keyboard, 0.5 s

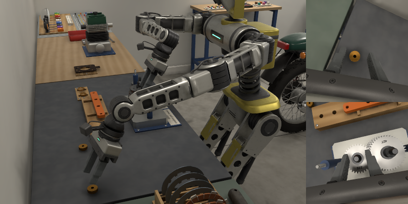R -42 508 1248, -48 87 -15, -29 1 96, 36. L -183 585 784, -45 87 -22, -45 0 90, 48. Base. Camera 648, -1 42 91, 100 1 0

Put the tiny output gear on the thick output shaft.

R> d12 r32 w16 q2
